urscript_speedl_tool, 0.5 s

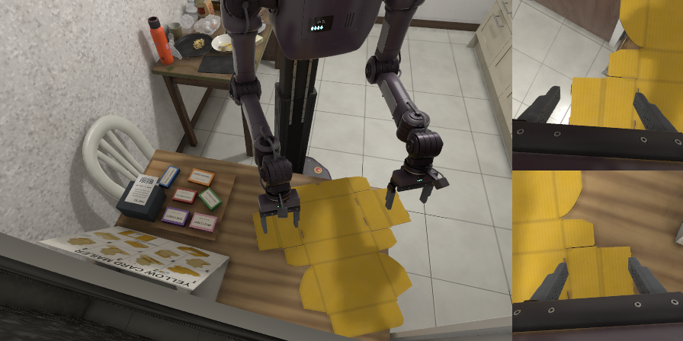R 38 787 317, 6 94 -33, -98 0 -18, 84. L 432 786 388, 6 94 -33, -99 1 -17, 103. Base. Camera 906, -4 83 55, 100 5 0

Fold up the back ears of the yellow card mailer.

speedl(in_tool([0.049, 0.015, 0.173, 0.01, -0.48, 0.00]), a=5) # right
rq_move(236) # right
speedl(in_tool([0.047, 0.016, 0.172, 0.00, -0.47, 0.00]), a=5) # left
rq_move(192) # left
set_base([0.001, 0.000, 0.000])
